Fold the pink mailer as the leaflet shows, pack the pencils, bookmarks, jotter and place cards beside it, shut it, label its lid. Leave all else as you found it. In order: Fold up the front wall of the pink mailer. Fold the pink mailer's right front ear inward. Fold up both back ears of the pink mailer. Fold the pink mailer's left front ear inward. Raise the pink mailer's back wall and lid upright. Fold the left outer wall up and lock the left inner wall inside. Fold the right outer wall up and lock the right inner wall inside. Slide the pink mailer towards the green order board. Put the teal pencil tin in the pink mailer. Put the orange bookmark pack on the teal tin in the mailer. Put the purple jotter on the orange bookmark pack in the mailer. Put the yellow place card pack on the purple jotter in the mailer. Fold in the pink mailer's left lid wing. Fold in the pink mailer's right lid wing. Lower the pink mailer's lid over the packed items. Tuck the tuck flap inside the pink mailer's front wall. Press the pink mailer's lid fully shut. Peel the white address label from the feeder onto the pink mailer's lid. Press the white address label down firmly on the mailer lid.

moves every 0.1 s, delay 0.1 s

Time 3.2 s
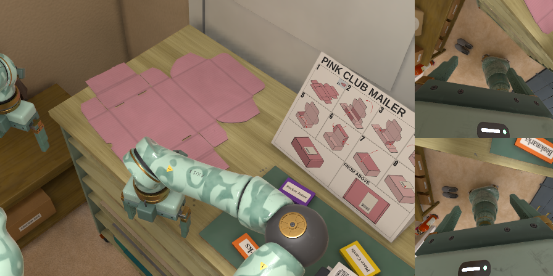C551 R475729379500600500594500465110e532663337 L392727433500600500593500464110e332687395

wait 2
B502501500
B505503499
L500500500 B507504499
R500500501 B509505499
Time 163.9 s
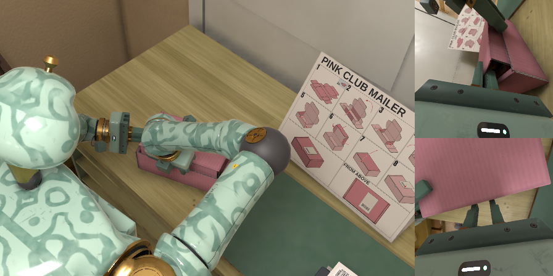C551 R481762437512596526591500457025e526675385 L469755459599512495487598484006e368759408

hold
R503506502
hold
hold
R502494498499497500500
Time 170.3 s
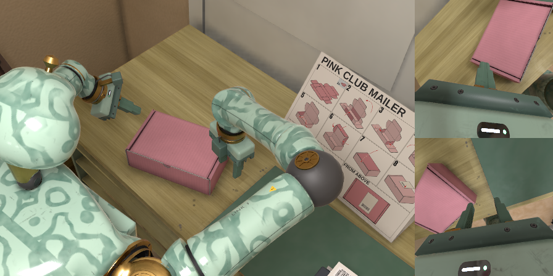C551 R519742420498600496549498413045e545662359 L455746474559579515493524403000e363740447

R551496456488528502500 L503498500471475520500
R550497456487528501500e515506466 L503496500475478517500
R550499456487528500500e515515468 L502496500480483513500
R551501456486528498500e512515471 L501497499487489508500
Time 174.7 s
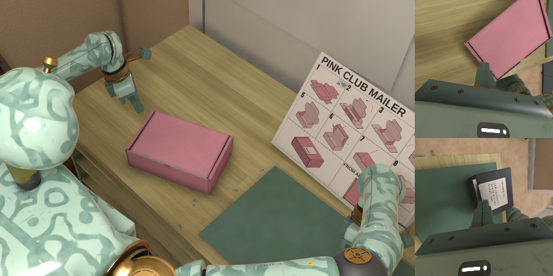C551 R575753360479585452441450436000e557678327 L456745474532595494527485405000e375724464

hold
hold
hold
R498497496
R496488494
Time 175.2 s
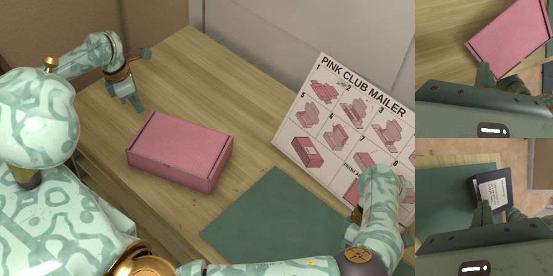C551 R575753360479585452442450436000e557677327 L456745474531595494527485405000e375724464

R493477491
R491469490
R490465490
R490465493499498500500
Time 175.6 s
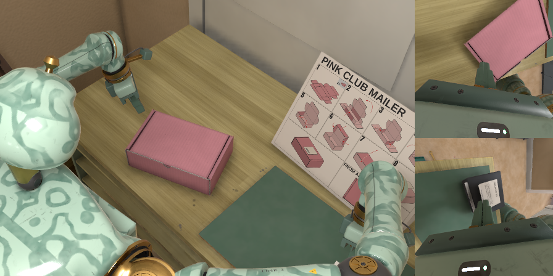C551 R572743356479586452441450436000e556671319 L456745474532595494527485405000e375724464

R485469505498490500500
R478477519498480501500
R471487532497469501500
R466497541497462501500e497494542
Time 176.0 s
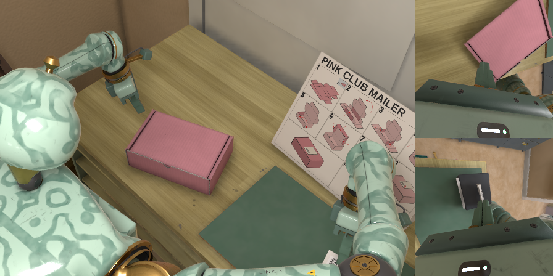C551 R564731361490585448457449426000e554664324 L456745474531595494527485405000e375724464

R464501544496460501500e496501546
R464501543496460501500e492500548
R464501542497460501500e487494547
R464502542497460500500
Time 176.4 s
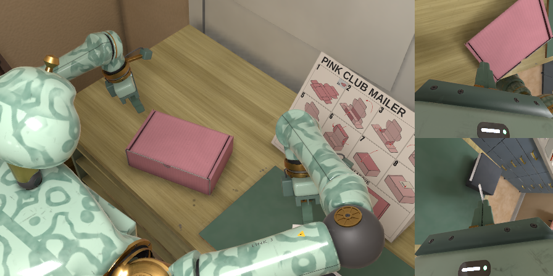C551 R549731380523581447507444418000e551662345 L457745474531595494527485405000e375724464

R464502542497460499500
R464501541498460499500
R464501541498459499500e484511535
R465501541498459498500e485515532
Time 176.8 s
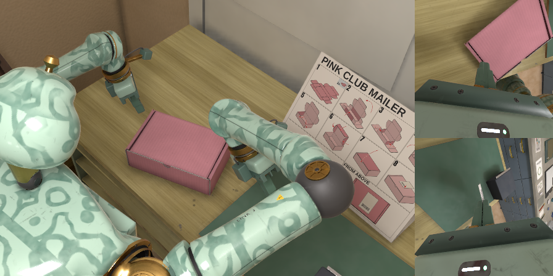C551 R533732399552579467553440440000e543664364 L457745474531595494527485405000e375724464

R466501540499460498500e487521526
R466502540499460498500e488519522
R467501540500460498500e489519518
R466502540500459497500e494530513
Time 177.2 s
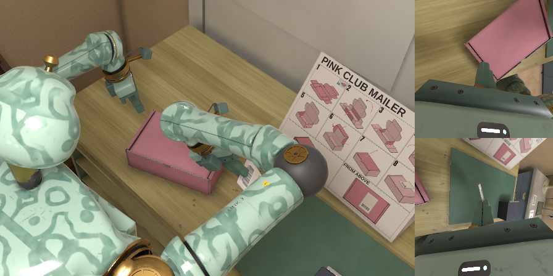C551 R518732417564576502576437482000e537672374 L456745474531595494527485405000e375724464

R467501541500459497500e497540508
R469501540501460497500e499542503
R469501540502459498500e500547497
R468501540502458498500e500551493
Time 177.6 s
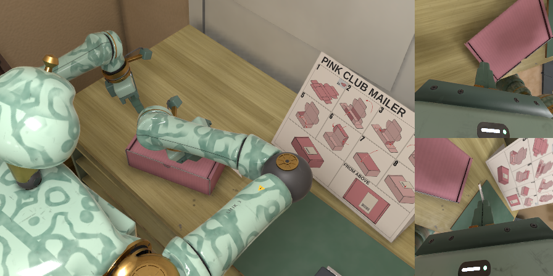C551 R503733435554574540569434529000e535690377 L456745474531595494527485405000e375724463

R470501540503459498500e499544491
R472503539503461498500
R477508530503468498500
R482515518503476499500
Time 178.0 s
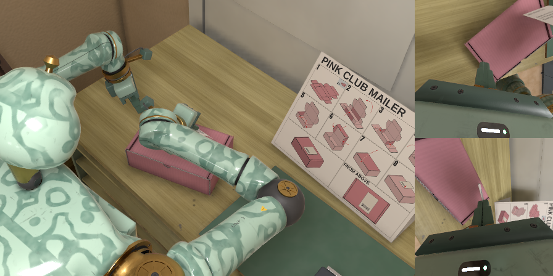C551 R489734452524572566540431560000e535703374 L457745474531595494527485405000e375724464

R489523504502487500500
R495526495501495500500
R499517494
R500506497
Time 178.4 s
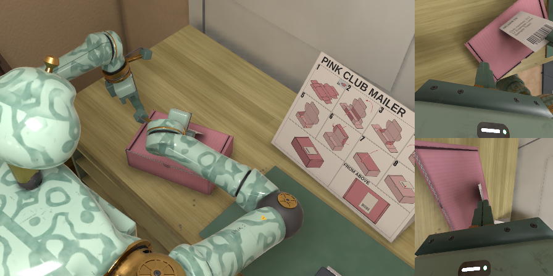C551 R485743453512570570528430565000e535710371 L457745474531595494527485405000e375724464

hold
hold
hold
R501507497 L512502497501507502500
